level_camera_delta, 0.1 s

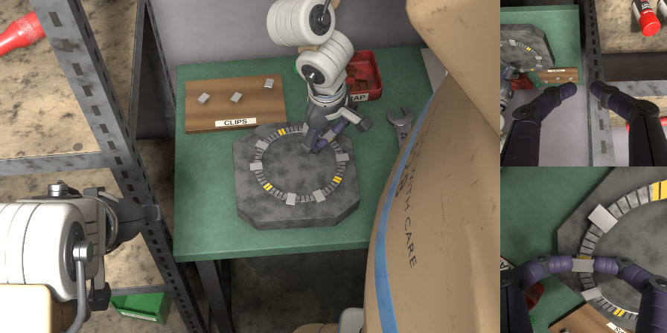R 97 854 618, 10 99 9, -72 13 -68, 18, tips 0 -18 130, 0 16 130. L -190 607 339, -4 83 56, -100 0 -7, 14, tips 0 15 146, 0 -15 147. Base. Camera 896, -5 83 55, 100 6 0

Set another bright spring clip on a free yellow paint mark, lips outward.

R501504499493500507485t500503498i500495498 L501500500500500500501t500500500i500500500 B500500500
